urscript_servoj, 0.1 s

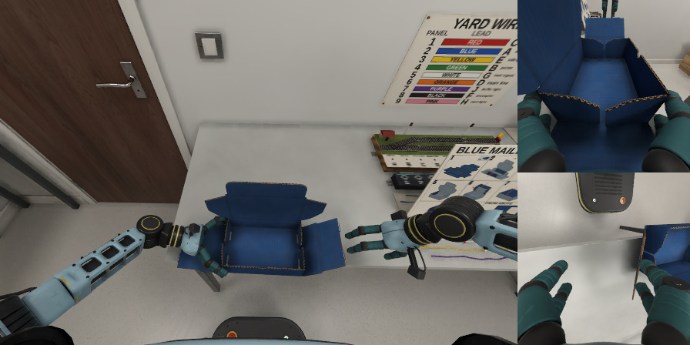R joints 48 89 -85 124 82 -46 -55, 330 -284 916, 8 32 -94, 3 95 32, 96, tips 18 -56 131, 19 56 131, -19 56 131, -19 -56 131. L joints 7 40 -43 79 119 -58 -21, 356 96 835, -1 -93 -38, -100 2 0, 112, tips 19 82 121, 19 -84 120, -19 -82 121, -19 80 122. Torso joints 813. Base. Head 1 53. Camera 126 2 1504, 60 1 -80, 2 -100 0
servoj([0.8404, 1.5506, -1.4761, 2.1717, 1.4236, -0.7984, -0.9582]) # right
rq_move(35) # right
set_thumb([0.018, -0.056, 0.131]) # right
set_index([0.019, 0.056, 0.131]) # right
set_middle([-0.019, 0.056, 0.131]) # right
set_ring([-0.019, -0.056, 0.131]) # right
servoj([0.1273, 0.6962, -0.7433, 1.3788, 2.0836, -1.0154, -0.3662]) # left
rq_move(0) # left
set_thumb([0.019, 0.082, 0.121]) # left
set_index([0.019, -0.084, 0.120]) # left
set_middle([-0.019, -0.082, 0.121]) # left
set_ring([-0.019, 0.080, 0.122]) # left
set_torso([0.813])
set_base([0.000, 0.000, 0.0000])
set_head([0.0151, 0.9295])

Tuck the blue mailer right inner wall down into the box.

servoj([0.7595, 1.4824, -1.5278, 1.9809, 1.6485, -0.6140, -1.2472]) # right
rq_move(28) # right
set_thumb([0.018, -0.058, 0.131]) # right
set_index([0.019, 0.058, 0.131]) # right
set_middle([-0.019, 0.058, 0.131]) # right
set_ring([-0.019, -0.058, 0.131]) # right
servoj([0.1290, 0.6947, -0.7433, 1.3747, 2.0842, -1.0178, -0.3669]) # left
rq_move(1) # left
set_thumb([0.019, 0.081, 0.122]) # left
set_index([0.019, -0.082, 0.121]) # left
set_middle([-0.019, -0.082, 0.122]) # left
set_base([0.000, 0.000, -0.0001])
